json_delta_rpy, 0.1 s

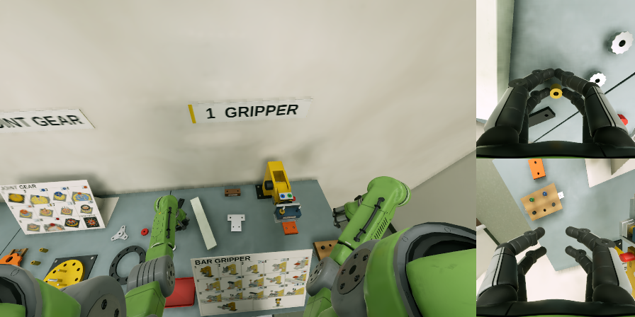R 300 -456 1021, 0 0 -100, 35 94 0, 32, tips 18 -24 147, 18 24 147, -18 24 147, -18 -24 146. L 441 279 770, 0 0 -100, -64 77 0, 0, tips 18 4 146, 18 -8 147, -18 -15 147, -18 18 147. Base. Camera 110 -7 1681, 65 -6 -76, -9 -100 0

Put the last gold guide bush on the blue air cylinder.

{"left": {"position": {"x": -0.2, "y": 0.0, "z": 5.7}}}
